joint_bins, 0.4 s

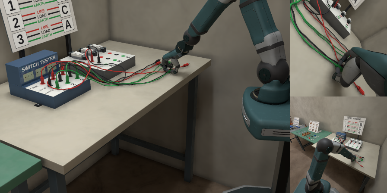R joints 42 22 121 -1 -9, 455 -347 -3, -4 -9 -99, 82 -58 2, 1, tips 18 35 105, 19 60 106, 6 44 69. Torso joints 477. Base. Camera 374 1338 667, 11 -90 -43, -99 -12 -1

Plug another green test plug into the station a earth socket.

127 127 128 129 128 0 128 130 127 128 126 127 128 128 126 128 128 128 128
